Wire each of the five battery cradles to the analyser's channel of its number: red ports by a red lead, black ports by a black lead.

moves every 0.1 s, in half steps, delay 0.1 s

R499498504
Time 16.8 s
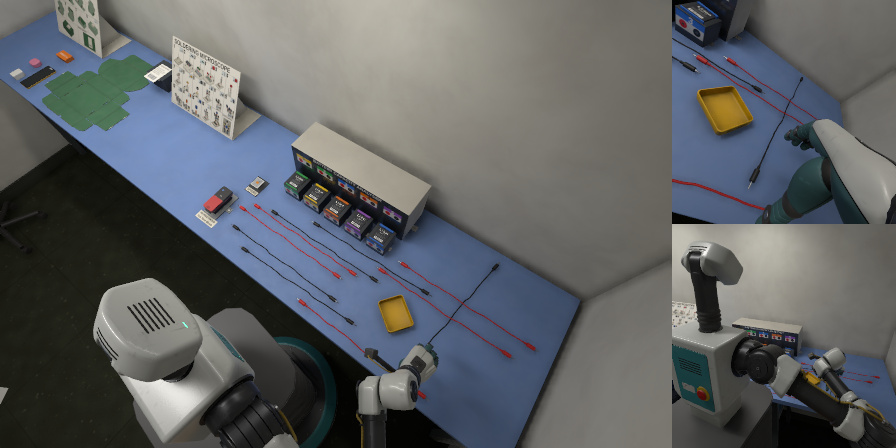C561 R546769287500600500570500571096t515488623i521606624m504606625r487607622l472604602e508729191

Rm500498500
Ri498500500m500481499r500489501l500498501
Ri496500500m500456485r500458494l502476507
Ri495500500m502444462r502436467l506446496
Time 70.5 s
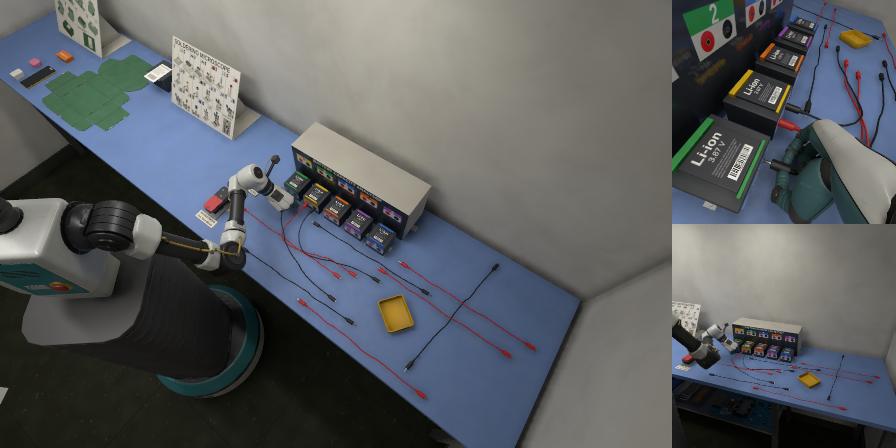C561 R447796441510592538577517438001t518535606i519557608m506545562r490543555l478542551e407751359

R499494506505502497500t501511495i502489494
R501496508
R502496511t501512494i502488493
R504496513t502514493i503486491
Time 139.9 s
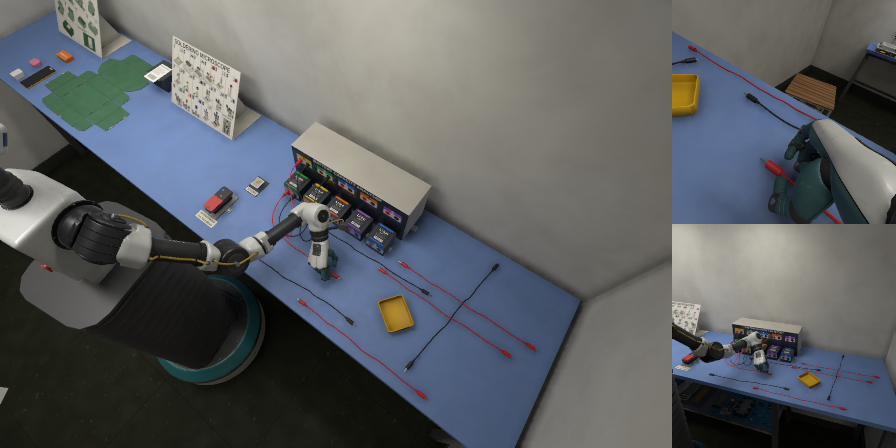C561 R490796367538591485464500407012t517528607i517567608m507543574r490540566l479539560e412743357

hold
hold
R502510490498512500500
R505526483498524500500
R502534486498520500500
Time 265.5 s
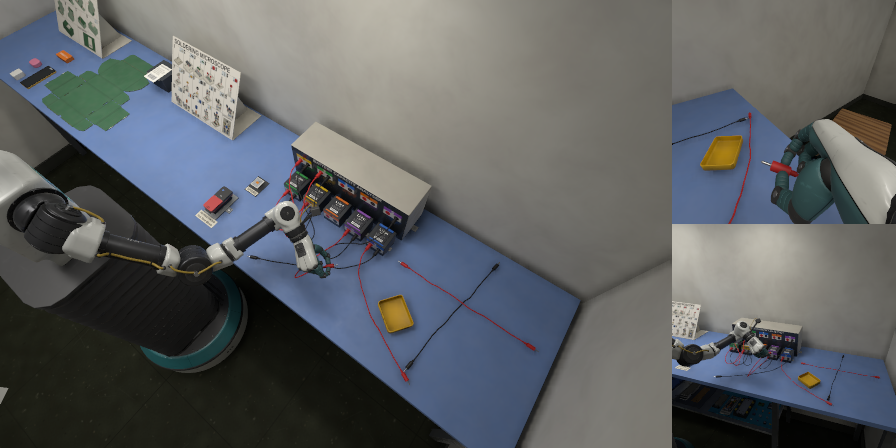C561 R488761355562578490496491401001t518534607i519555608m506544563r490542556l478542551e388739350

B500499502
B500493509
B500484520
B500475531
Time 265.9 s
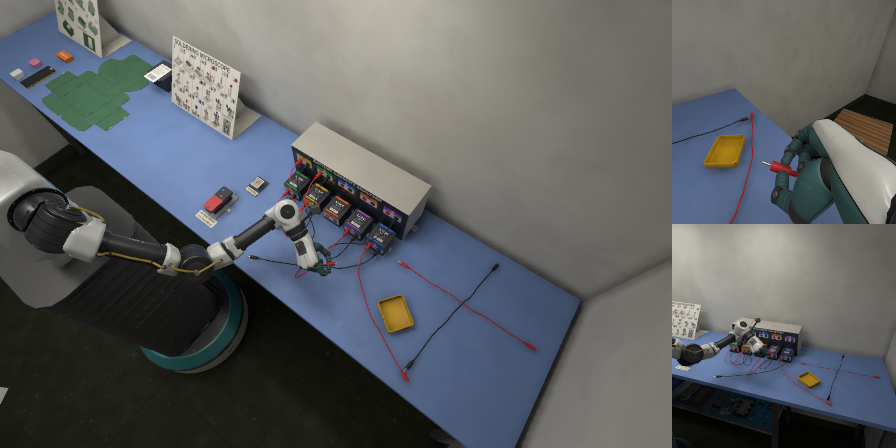C561 R490761359563577492499491400001t518534607i519555608m506544563r490542556l478542551e391739350

B500467541
B500460548
R500496502 B501456554
B501456555
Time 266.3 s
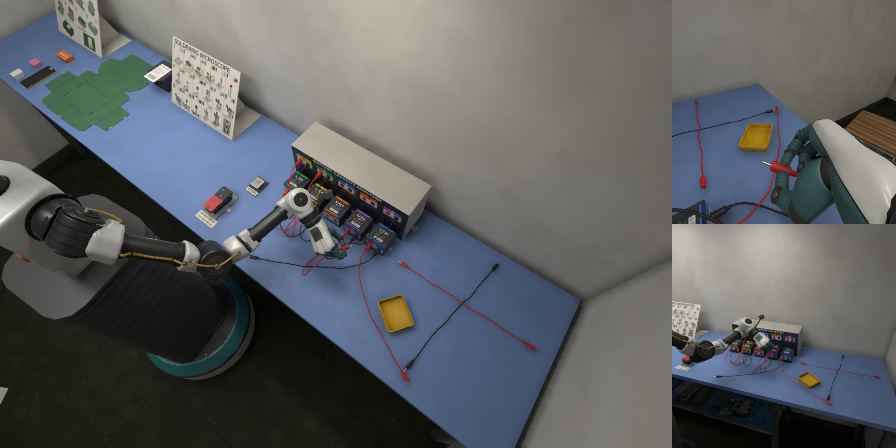C561 R505762376563578500512491401001t518534607i519555608m506544563r490542556l478542551e407739355

B501457554
B500459550
B500464545
B500471536
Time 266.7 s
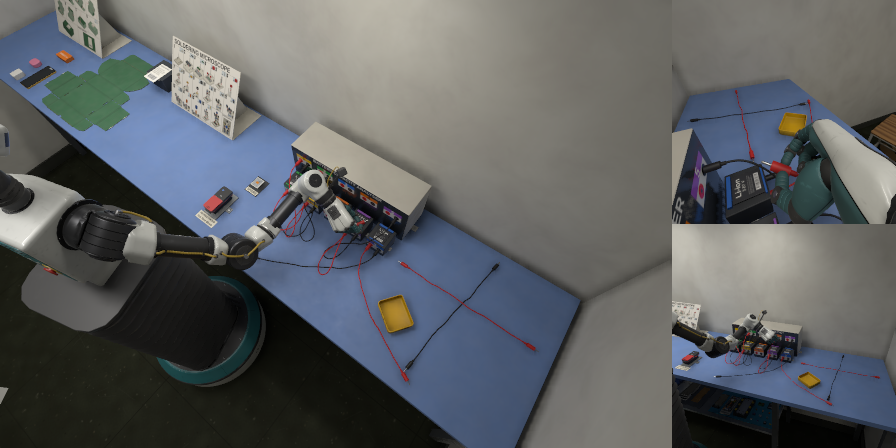C561 R516761398562578510526491404001t518534607i519555608m506544563r490542556l478542551e422739363

B500480525
B500489514
hold
hold
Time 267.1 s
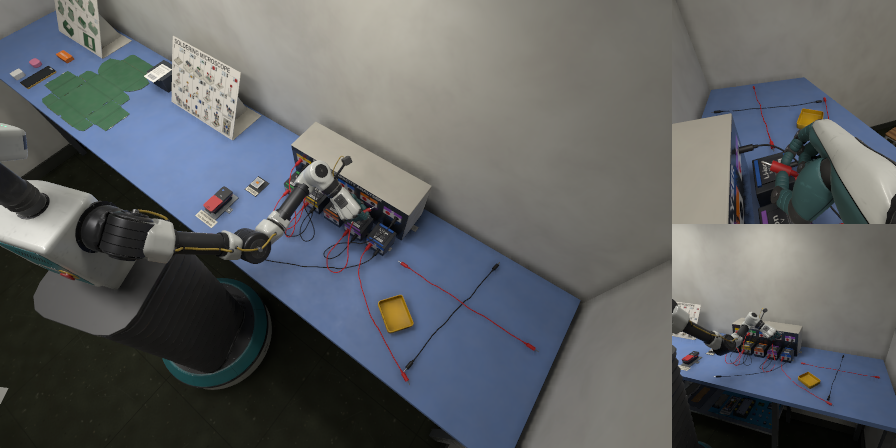C561 R519762406562578513531491405001t518534607i519555608m506544563r490542556l478542551e427739366

R494494499500500500500
hold
hold
hold
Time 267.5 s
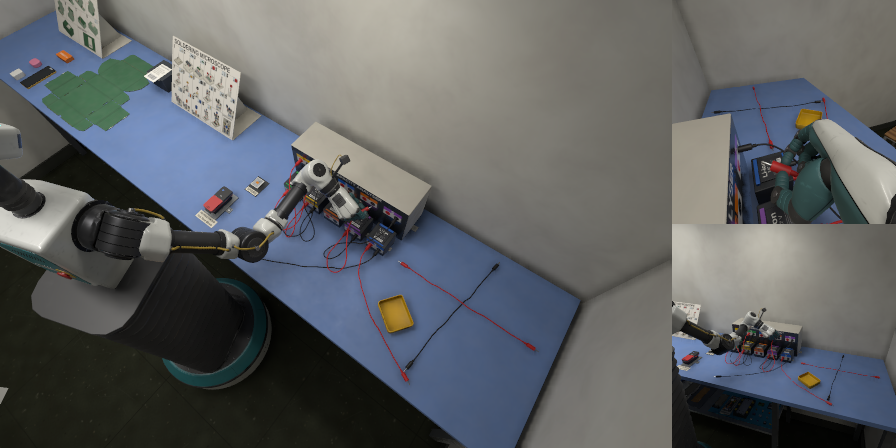C561 R518761406562578512531491405001t518534607i519555608m506544563r490542556l478542551e427739366

hold
R496494499
hold
hold
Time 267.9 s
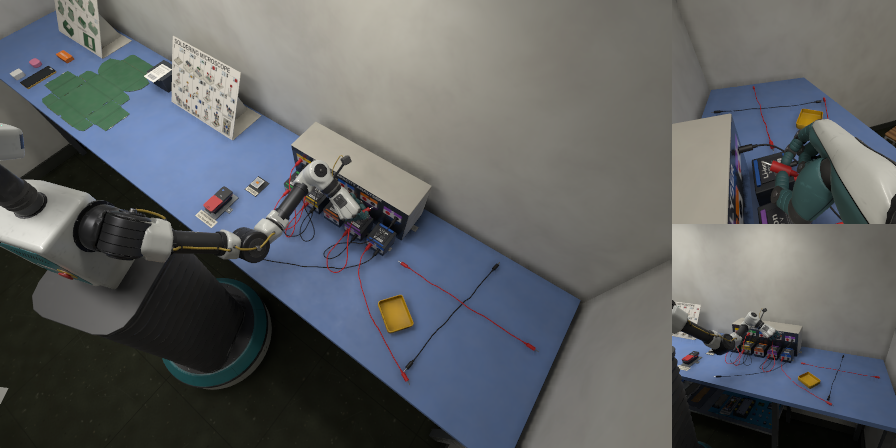C561 R519761406562578512531491405001t518534607i519555608m506544563r490542556l478542551e427739366

R508504487491486503500
R521514475481472507500
R531520463470460509500
R535524461466454508500
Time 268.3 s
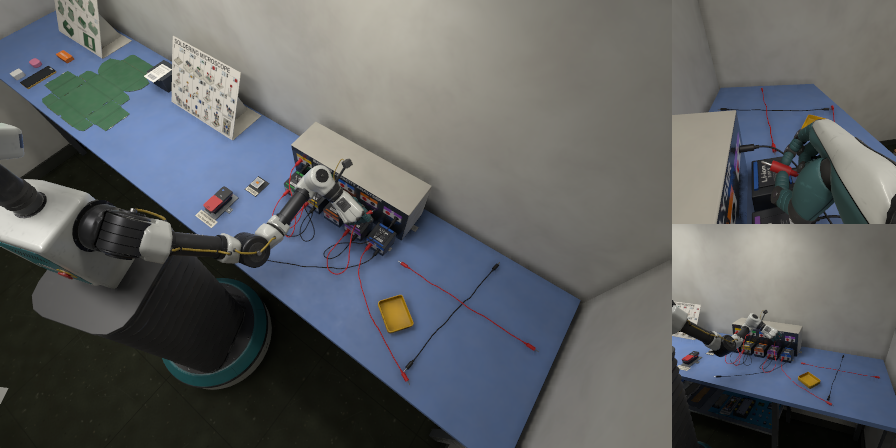C561 R522764402556582513546481413001t518534607i519555608m506544563r490542556l478542551e429739359

R538526470468452509500
R535526486476454510500
R530520505486466508500
R523516518495478505500
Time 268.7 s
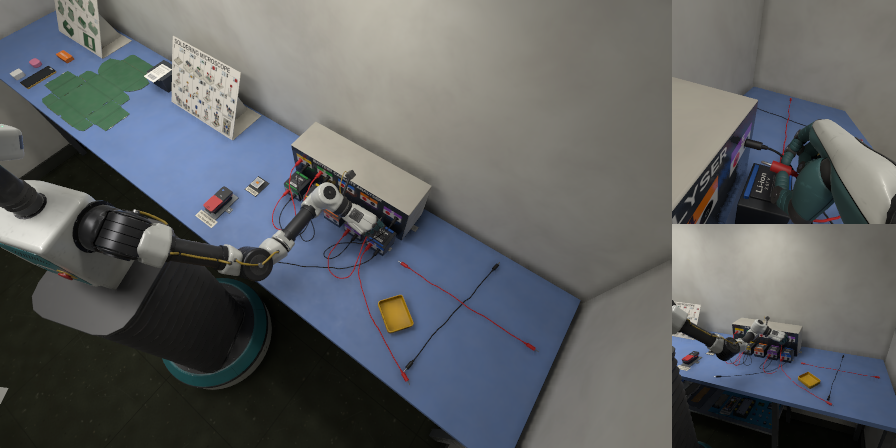C561 R530771398547587514572471436001t518534607i519555608m506544563r490542556l478542551e432738350

R511506518502490502500
R501500508
hold
hold
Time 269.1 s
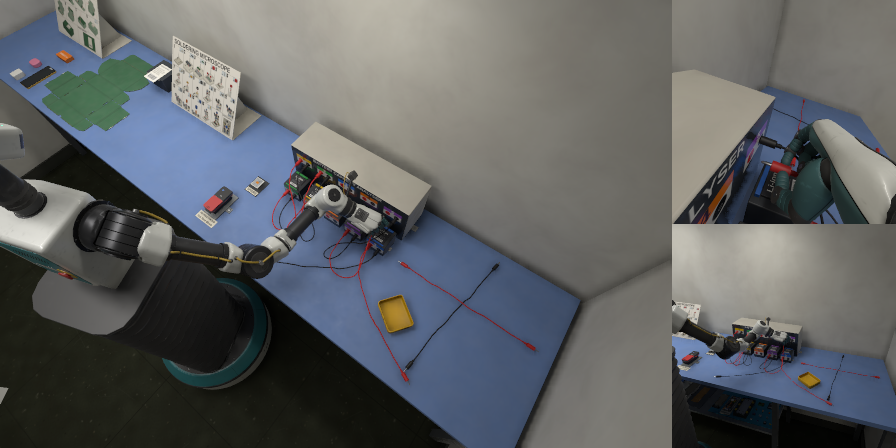C561 R531772401545588516575473439001t518534607i519555608m506544563r490542556l478542551e432737352

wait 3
R498494500
hold
hold
R505494505496500501500
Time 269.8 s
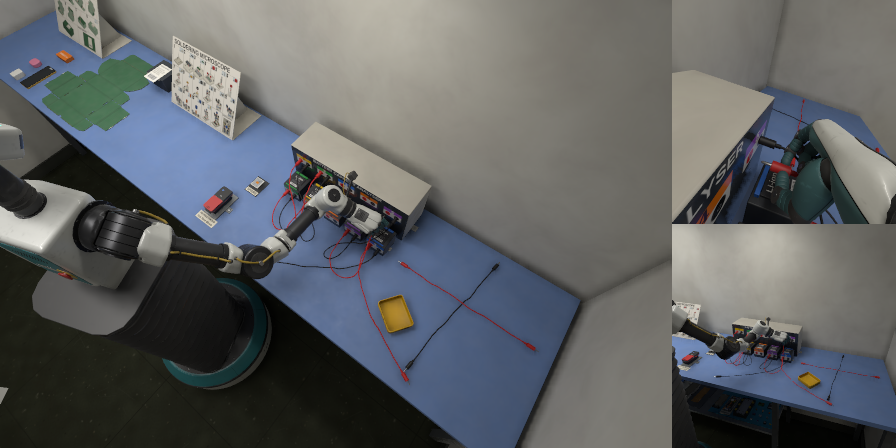C561 R532772401545588516575473439001t518534607i519555608m506544563r490542556l478542551e432737352

R512494510493498503500
R512494514495498503500
R508496514
R506496511
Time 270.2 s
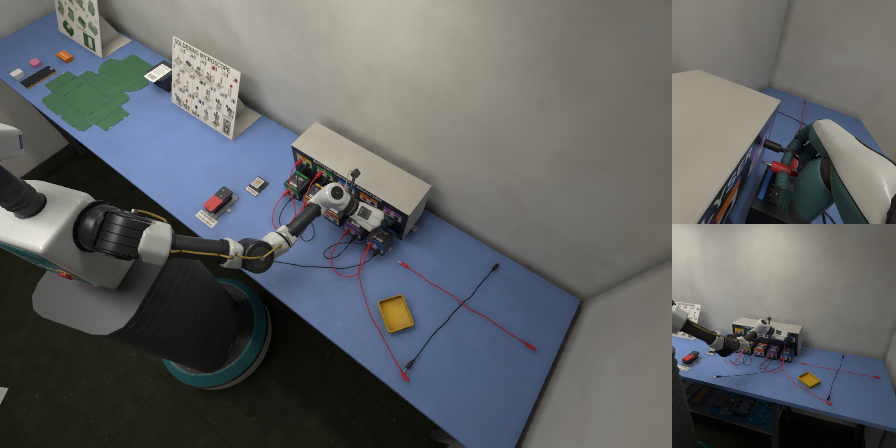C561 R534772403544589514576472441001t518534607i519555608m506544563r490542556l478542551e432736358

R503496509
R501494504
R498494502500500500500
Rt503517489i503484489m500501499r499501499
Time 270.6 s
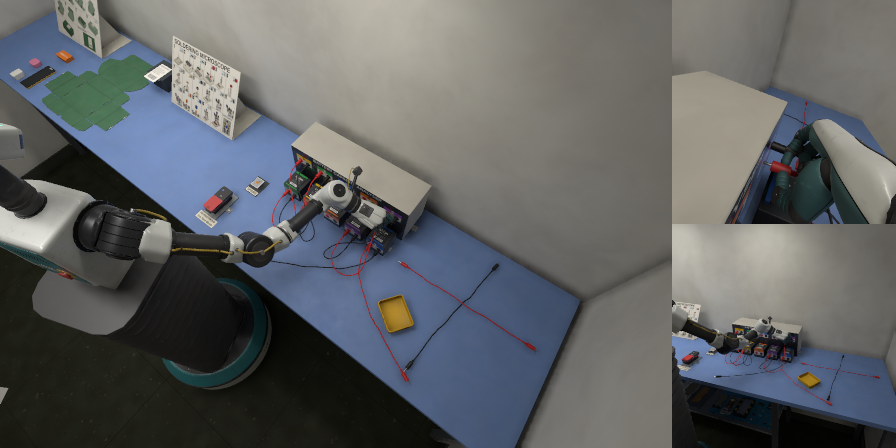C561 R535772404544589514576472441001t518534607i519555608m506544563r490542556l478542551e432735361

hold
hold
R498494502503500496500t503522486i504479485
R497494504505498495500t503523484i505478483
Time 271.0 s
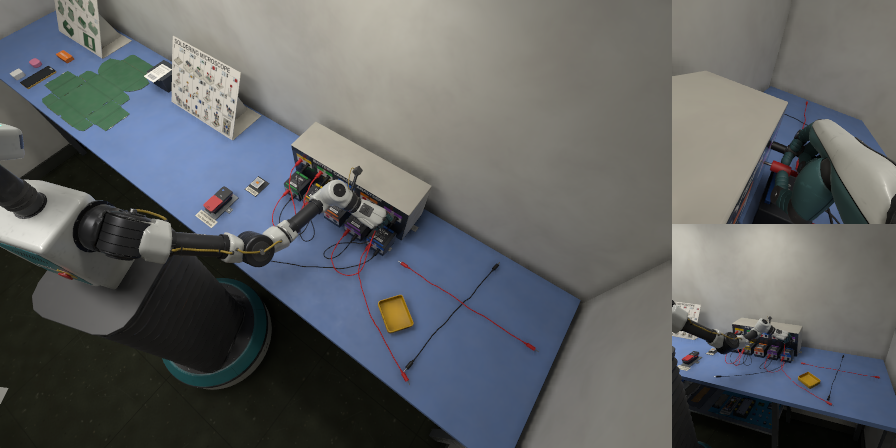C561 R535772405543589514576472441001t518534606i519555608m506545562r490543556l478542551e432735361

R497494506t503524484
R499494506
R503494509
R502494511
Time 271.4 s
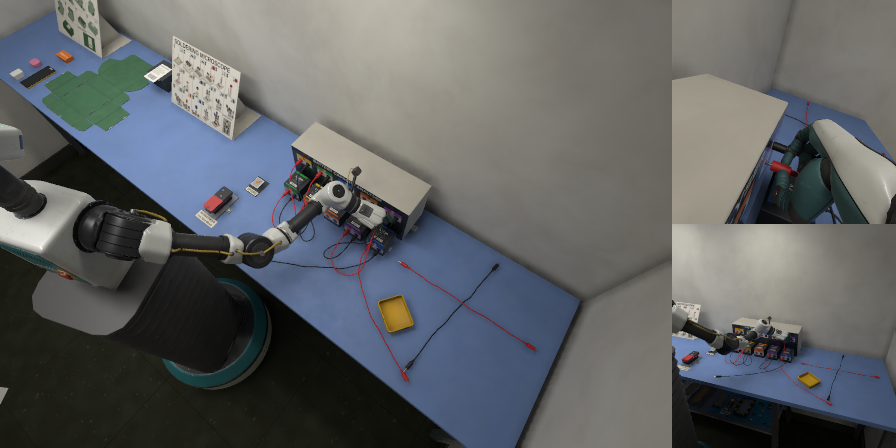C561 R535772405545588516576472441001t518535607i519555609m506545562r490543556l478542551e432736360

R502494513
R504494515
R504494515
R503494517
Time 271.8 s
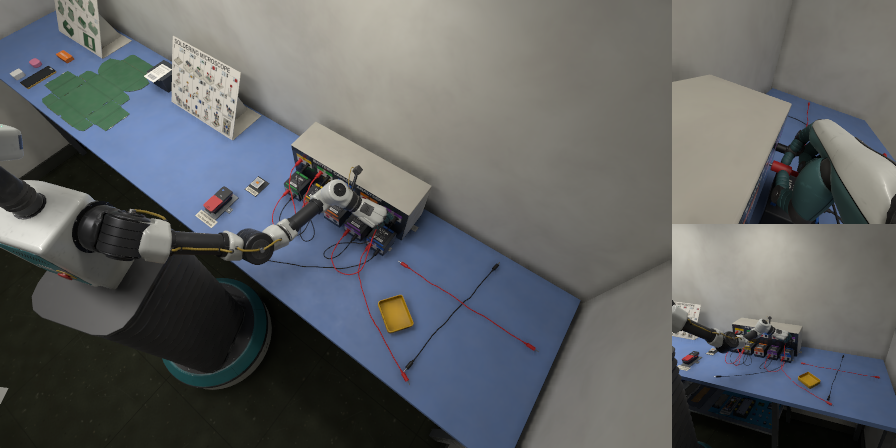C561 R536772406545588516576472441001t518535606i519555609m506545562r490543556l478542551e432735363

R503494517
R505492519
R506494521
R508494524
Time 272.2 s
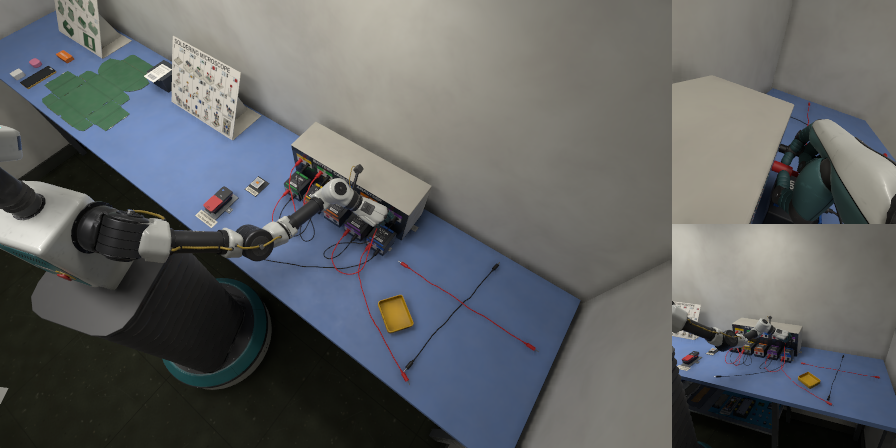C561 R537772407545588515575472441000t516535606i518556609m506545562r490543556l478542551e432733367

hold
R505494519502498498500
R503494509507496495500
R498494498512494490500
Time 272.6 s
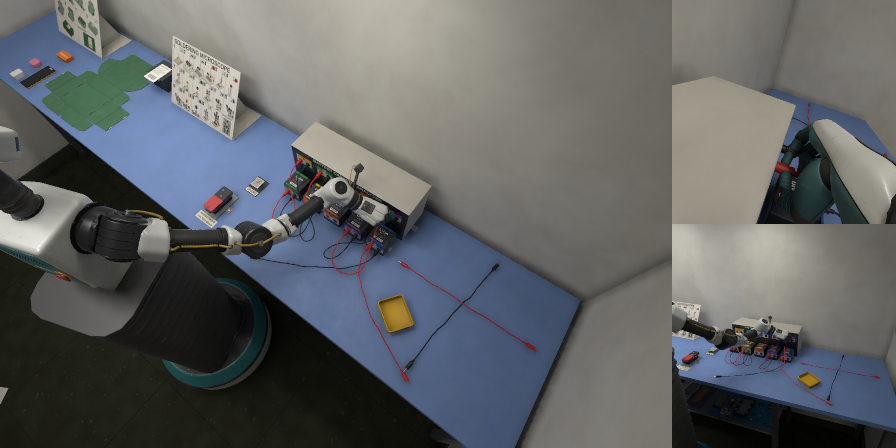C561 R537772408546588516575472440000t515535606i518556609m506545562r490543556l478542551e432734366

R496494497510494492500
R498494500505498497500
R497494504
hold
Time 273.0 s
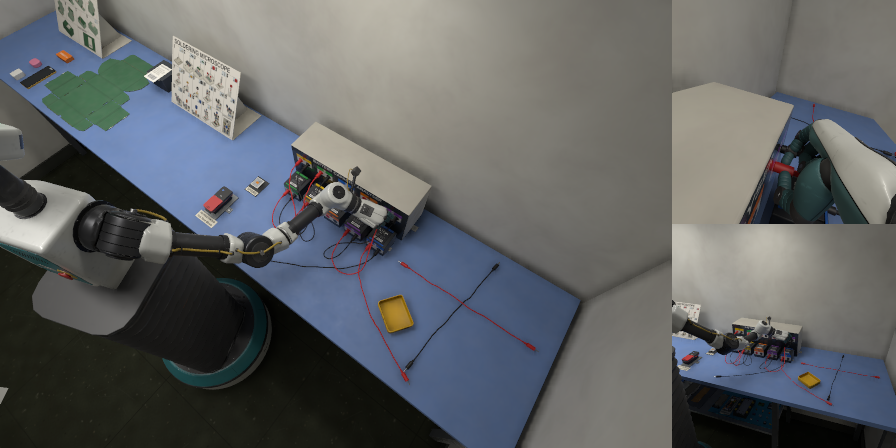C561 R537772408549585522575472441000t515535606i518556609m506545562r490543556l478542551e432736361

hold
Rt503512493i503487492
Rt499500500i500499500
R498494502t500498500i500502500
Rt500496500i500504500
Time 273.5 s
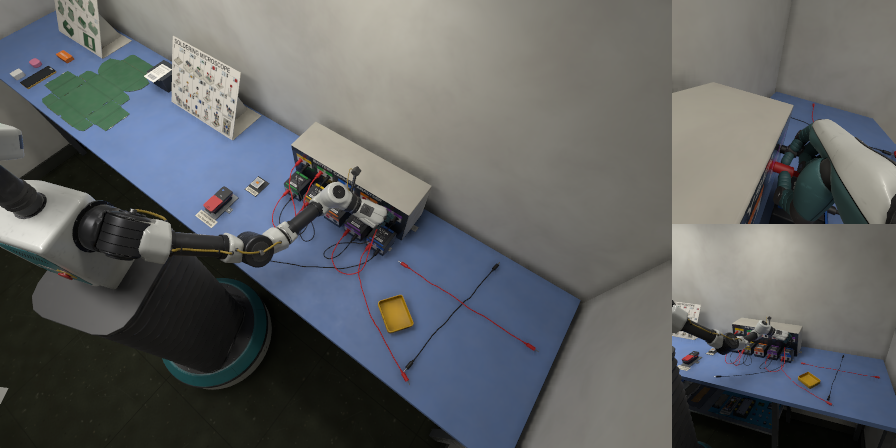C561 R537771408549585522575472441001t515535606i518557610m506545562r490543556l478542551e432736361

Rt501491500i499510499m500499503r500499502l500499501
Rt502491500i499510498m500499506r501497503l501497503
Rt502497500i499505498r500498506l500498503
Rt502502500m500500506r500499504l501498505
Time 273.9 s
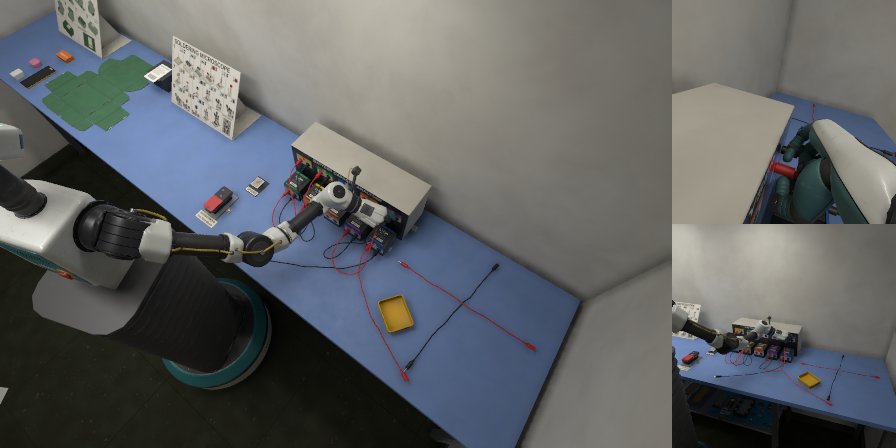C561 R537772408549585522575472441013t516527606i518565609m506544565r490541557l478541552e432736361

R493488495499498504500m500500506r500500503
R486474489494496509500i500499500m500499505r500500502l501499504
R484462477487488518500r500500502l500500502
R486458465479480527500r500500502l500500502
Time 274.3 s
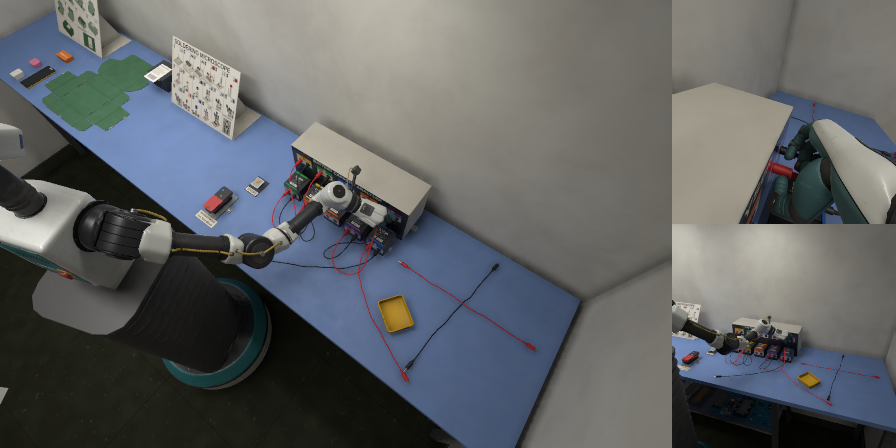C561 R536769407545587521578474443011t518529606i517566607m506544573r490540562l479539558e433735356

R493462456472468532500m500500501r500500502
R501472449470460533500r500500502
R508480444469454535500r500500502
R510484441470450533500
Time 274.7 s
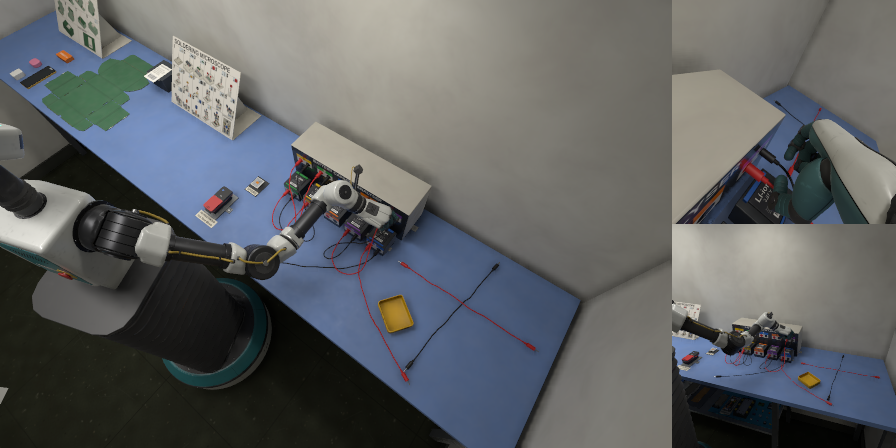C561 R534764397520597510593484468010t518529606i517565608m506543574r490540565l478539559e441726344

R512488445476448530500
R509490451481452525500
R504490466489466516500
hold
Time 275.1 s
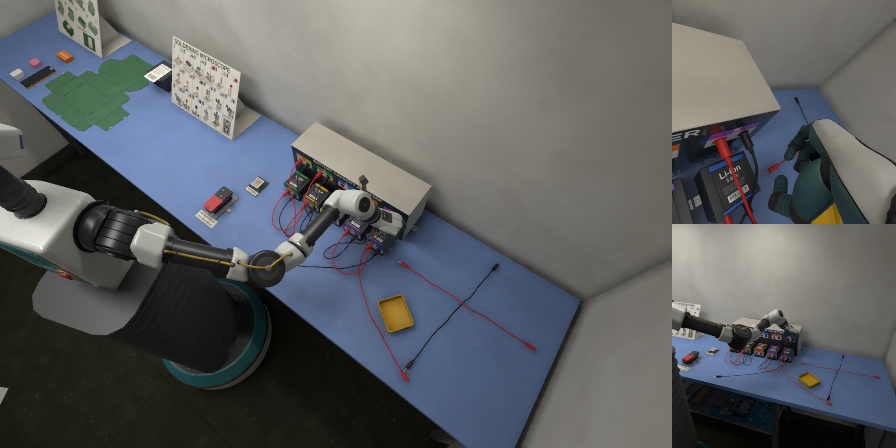C561 R536762387501600499600499499010t518529606i517565608m506543574r490540566l478539559e446717337

R497496495500496502500
hold
hold
hold
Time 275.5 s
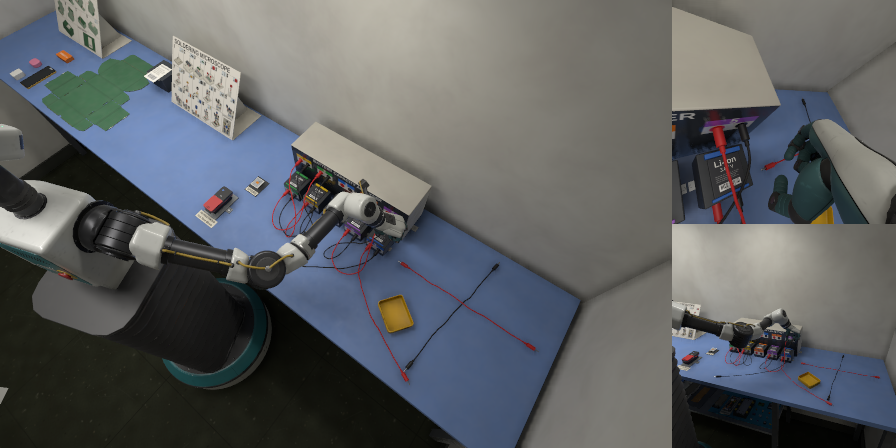C561 R537762385498600496600502506010t518529606i517565608m506543574r490540566l478539559e447714335

hold
hold
R494496499
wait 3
B500499500
B498496501
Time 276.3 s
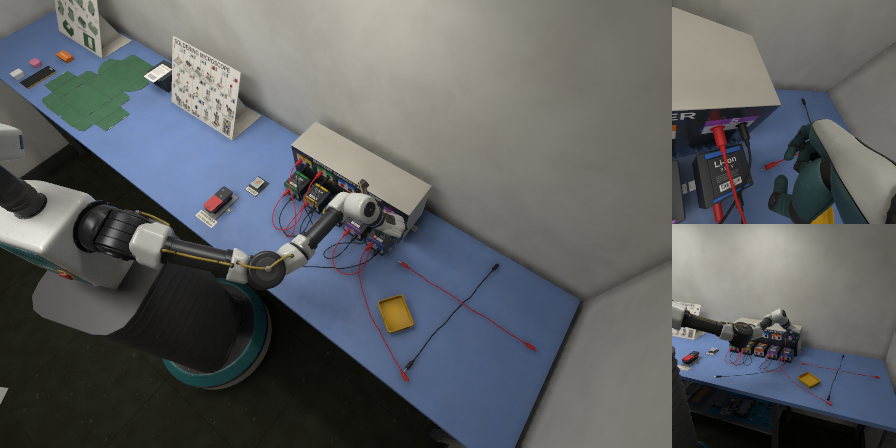C561 R536762385498600496600502506010t518529606i517565608m506543574r490540566l478539559e447714335

B496492503
B493487505
B491483507
B489478508
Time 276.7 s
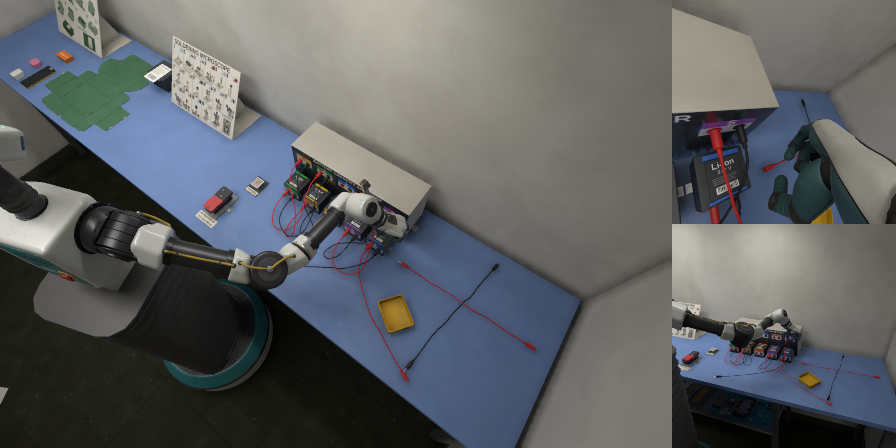C561 R538762385498600496600502507010t518529606i517565608m506543574r490540566l478539559e450714334

B488475509
B486471511
B485469512
B484467513
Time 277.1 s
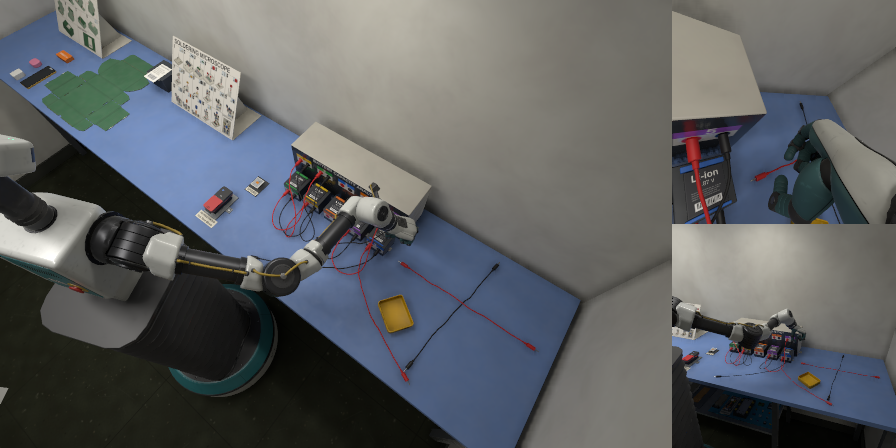C561 R546762382498600496599502510010t518529606i517565608m506543574r490540566l478539559e458714330

B483465513
B482464514
B482463514
B482462514
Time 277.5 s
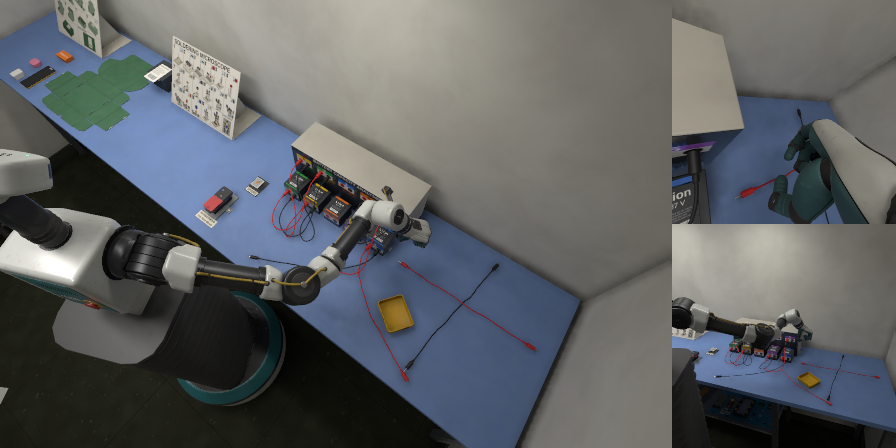C561 R557762380498600496599502514010t518529606i517565608m506543574r490540566l478539559e471714324

B482463514
B482464514
B484466513
B485468512
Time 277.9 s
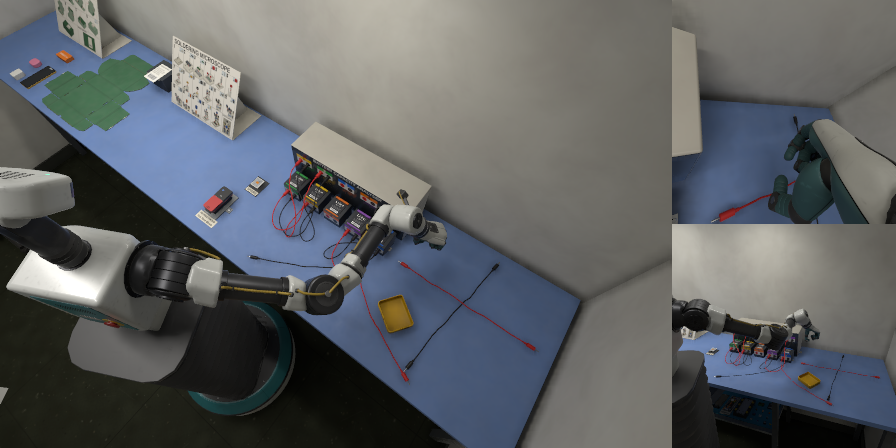C561 R568762378498600496598502518010t518529606i517565608m506543574r490540566l478539559e485714318

B486471511
B487474510
B489477508
B491481507
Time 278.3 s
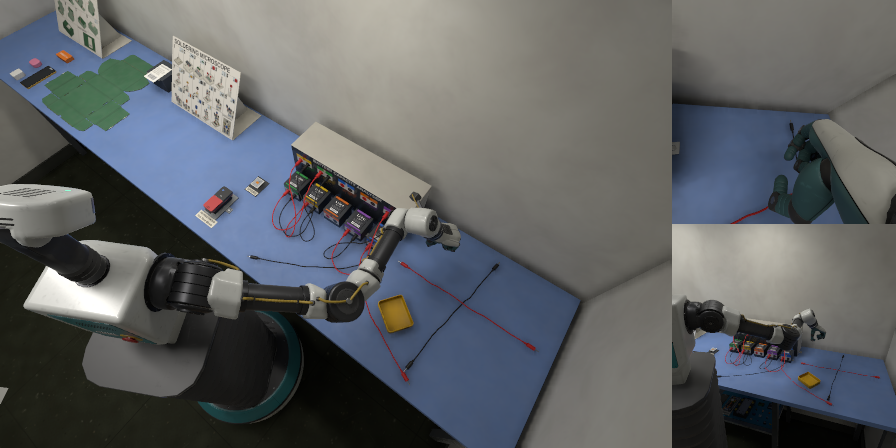C561 R579762376498600496598502521010t518529606i517565608m506543574r490540566l478539559e499714313

B492485506
B494489504
B497494502
hold
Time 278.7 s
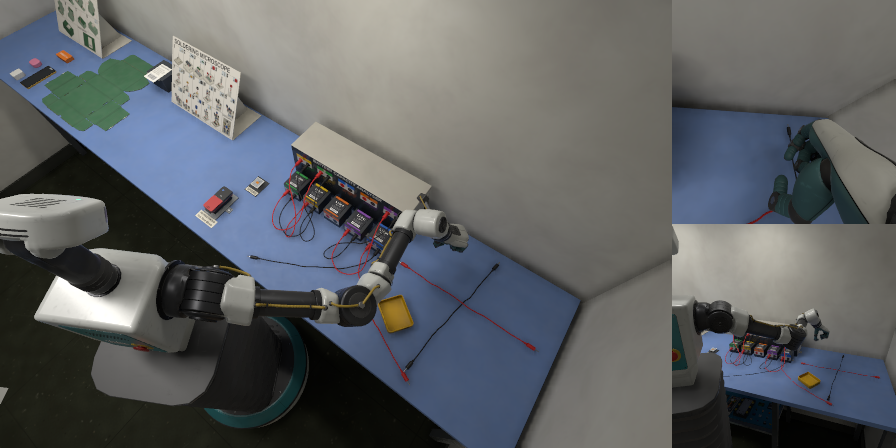C561 R583762376498600496597502523010t518529606i517565608m506543574r490540566l478539559e503714312

hold
hold
hold
hold
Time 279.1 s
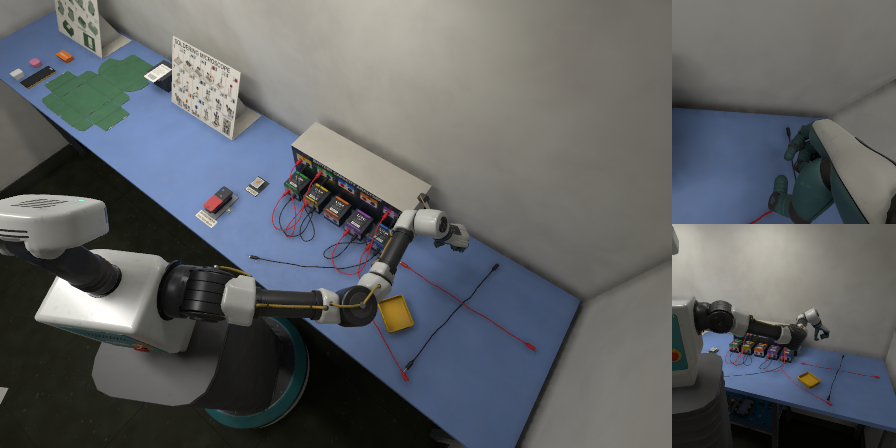C561 R583762376499600496597502523010t518529606i517565608m506543574r490540566l478539559e503714312

R482518501499482506500
R464540506498462514500
R446558507499448520500
R436564505504442523500
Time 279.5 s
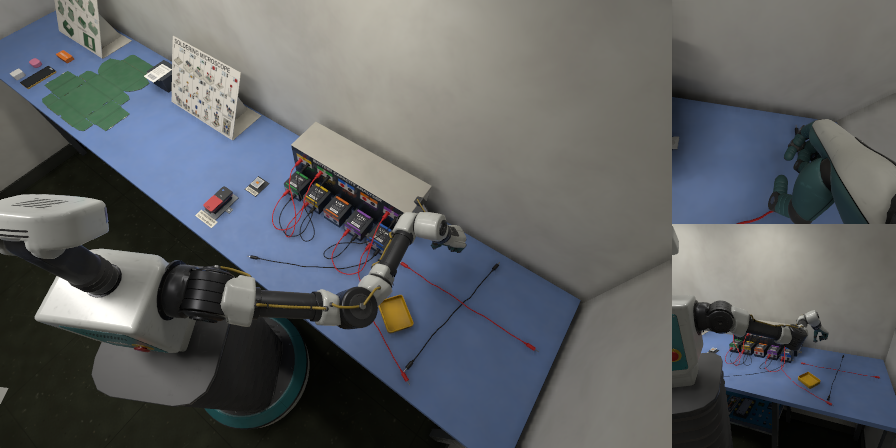C561 R579768377493600494592509539010t518529606i517565608m506543574r490540566l478539559e504713309

R429568500510444524500
R428564494518450527500
R431558488523460528500
R440548483526472525500
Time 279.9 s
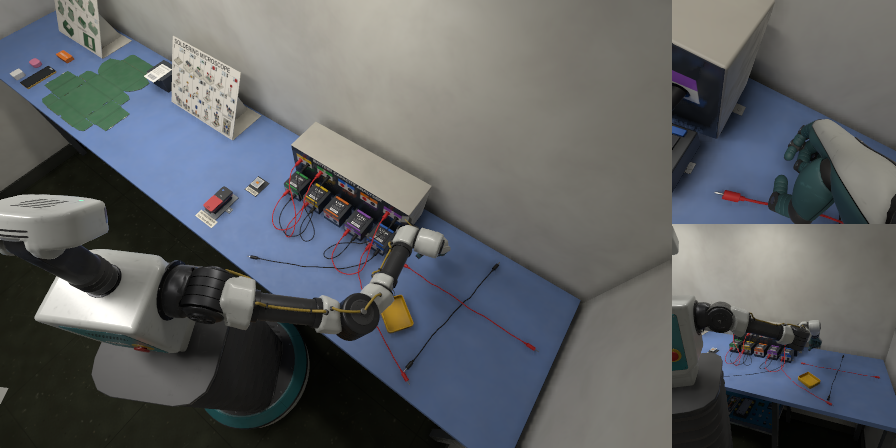C561 R564782377477597497568518571010t518529606i517565608m506543574r490540566l478539559e505710303

R449544479529482519500
R461540477532490514500
R477538482532500504500
R486536489529506497500
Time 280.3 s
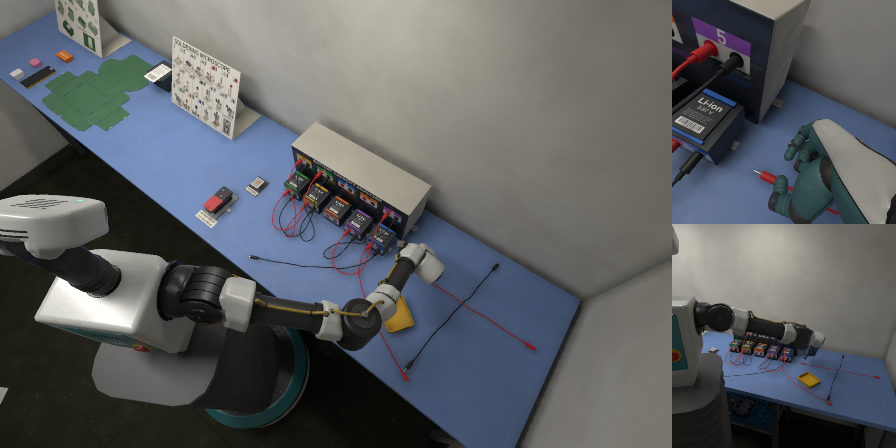C561 R555792373465593514557510581010t518529606i517565608m506543574r490540566l478539559e505708298

R491522494519506497500
hold
hold
hold
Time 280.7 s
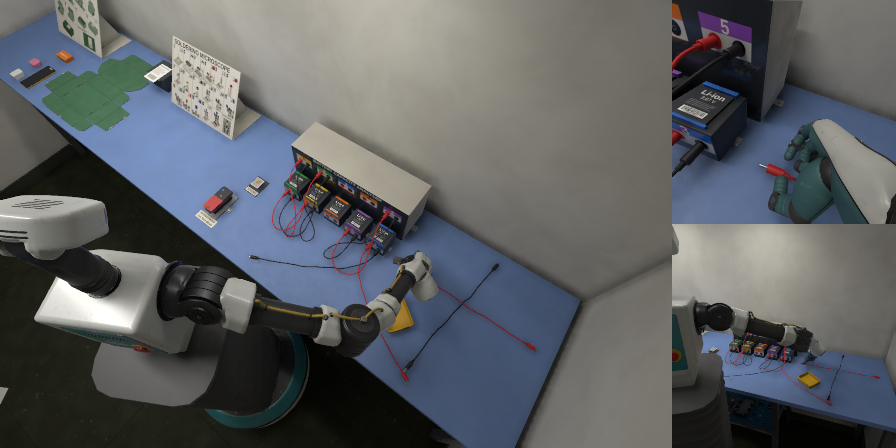C561 R555796372468591525560499580010t518529606i517565608m506543574r490540566l478539559e504710297

hold
hold
R495494503
hold
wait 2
